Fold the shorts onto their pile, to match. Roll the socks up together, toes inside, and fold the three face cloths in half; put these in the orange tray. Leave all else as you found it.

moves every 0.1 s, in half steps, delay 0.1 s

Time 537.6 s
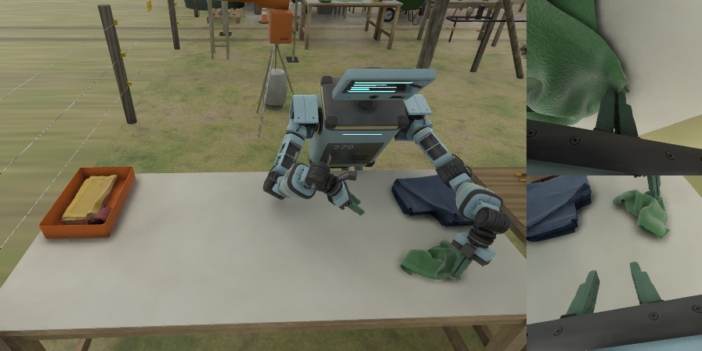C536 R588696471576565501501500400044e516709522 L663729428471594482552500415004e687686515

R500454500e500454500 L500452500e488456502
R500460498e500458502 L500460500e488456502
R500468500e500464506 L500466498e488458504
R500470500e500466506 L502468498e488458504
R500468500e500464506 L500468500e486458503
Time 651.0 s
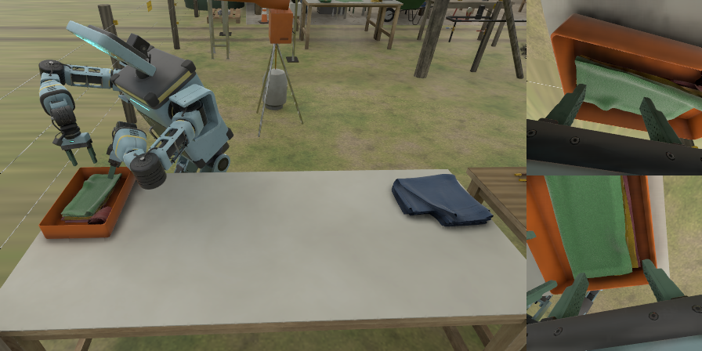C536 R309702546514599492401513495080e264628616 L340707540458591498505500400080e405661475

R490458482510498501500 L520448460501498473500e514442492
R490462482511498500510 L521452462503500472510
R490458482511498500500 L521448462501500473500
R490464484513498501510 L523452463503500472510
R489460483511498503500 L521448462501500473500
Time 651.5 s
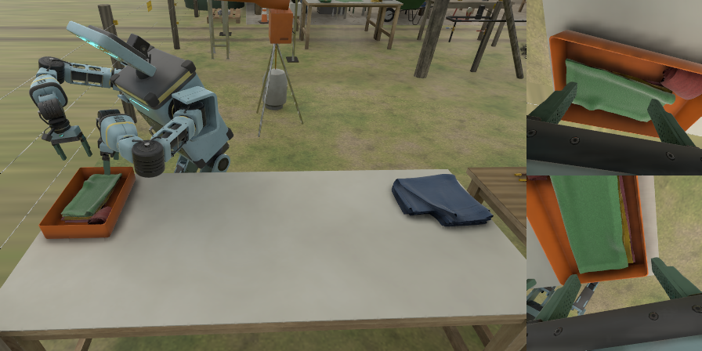C536 R306691541514599502401514495100e268623610 L346694529482598499505500400100e408647473

R492464483510500501500 L521452465500500475500
R496478490506500500500 L513470479500500483500
R497494497 L504490493
R497500500
hold
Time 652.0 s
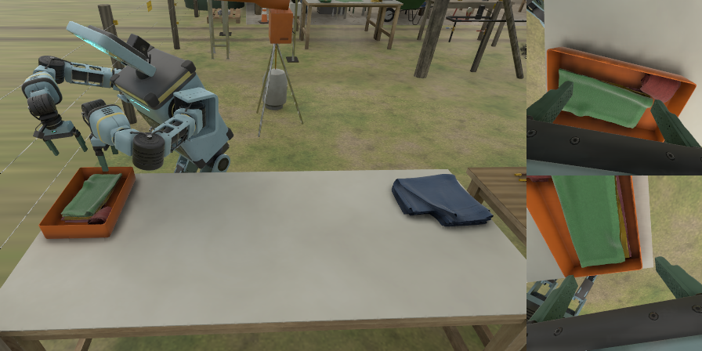C536 R304684538513599509401514495110e271621605 L350684522500600500504500400110e409641473

hold
hold
L500502500
hold
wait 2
R489494531501504501500 L528496511500494500500
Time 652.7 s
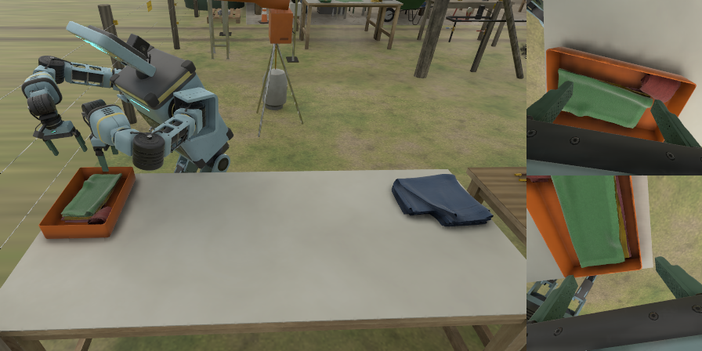C536 R304684538513599509401514495110e271621606 L350684522500600500504500400110e409641473

R477486562501510504500 L557492523500490500500
R475482574501512504500e477480574 L568488528500488500500
R476482575501512504500e482480572 L568488528500488500500e535482496
R476484572501510504500e483488574 L566488527500490500500
R473484572501510504500e486492574 L565488525501490499500
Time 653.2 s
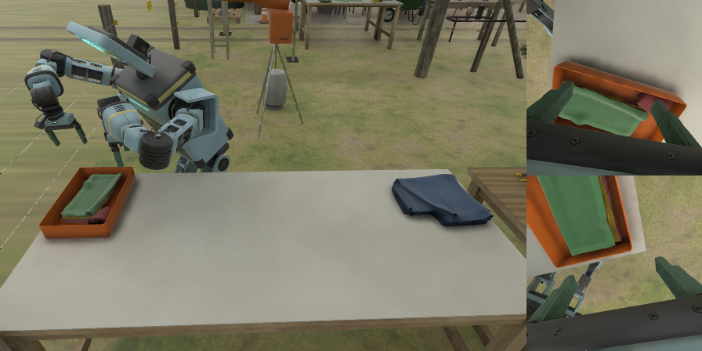C536 R299681553511599509401511504110e266617620 L364682528500600500513500401110e417638472

R472486574501512504500e489496574 L551490520501490496500
R476482566501510504500e493496569 L524492510
R486490540501506501500 L506498503
R496498513 L500502500500500500500
hold
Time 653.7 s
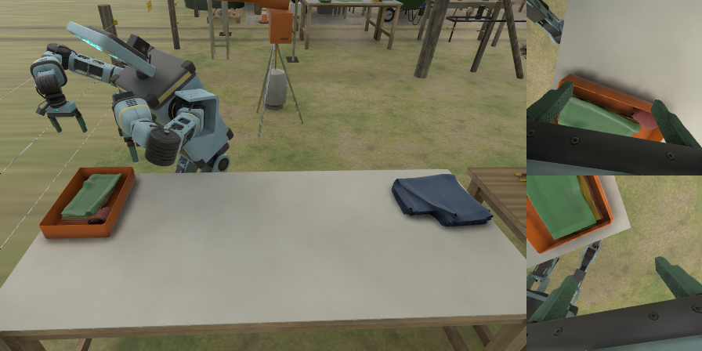C536 R293677570508599508401507512110e264616638 L375680532501600500519500402110e422636471

hold
R500500500
hold
E507498
E526494
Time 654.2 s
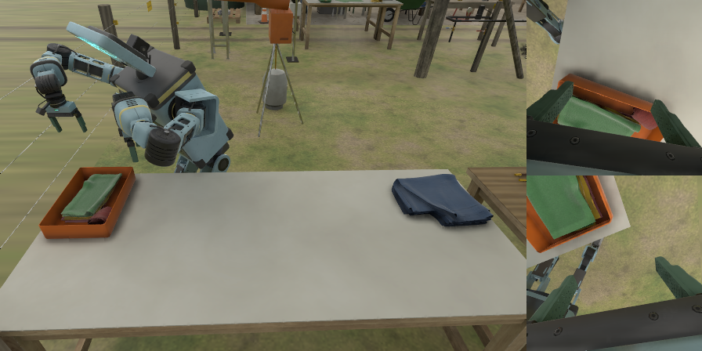C536 R293677570509599509401507513110e264616638 L374680532500600500519500402110e422636471

E554488
E586481
E615474
E638469
E651466
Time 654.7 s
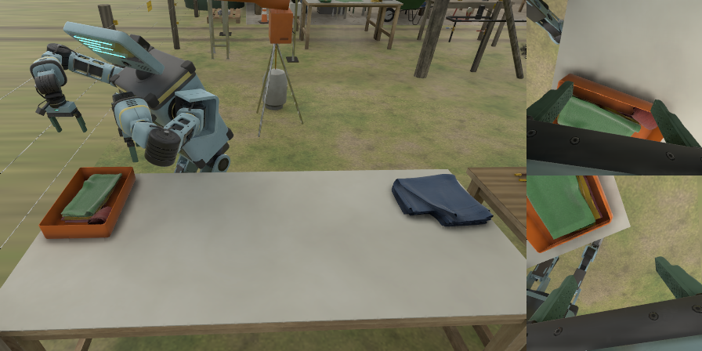C536 R293677570509599509401507513110e264616638 L374680532501600500519500402110e422636471

E655465
E648466
E632470
E608476
E576483
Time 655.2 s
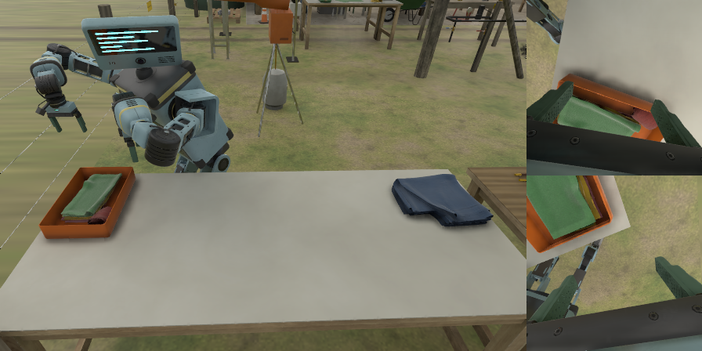C536 R293677570509599509401507513110e264616638 L374680532501600500519500402110e422636471

hold
hold
hold
hold
hold
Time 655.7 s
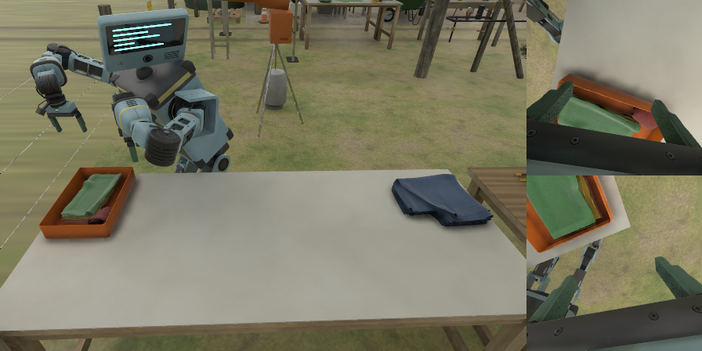C536 R293677570509599509401507512110e264616638 L374680532501600500519500402110e422636471

hold
hold
hold
hold
hold
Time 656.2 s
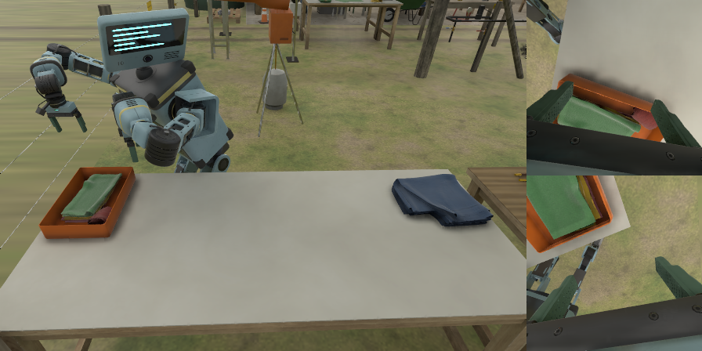C536 R293677570509599509401507513110e264616638 L374680532501600500519500402110e422636471

hold
hold
hold
hold
hold
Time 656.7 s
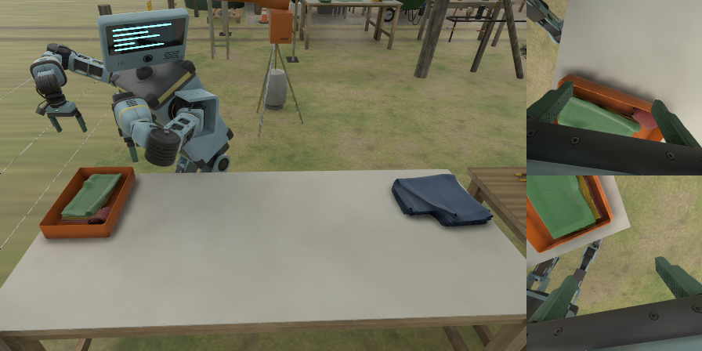C536 R293677570509599509401507513110e264616638 L374680532501600500519500402110e422636471

done
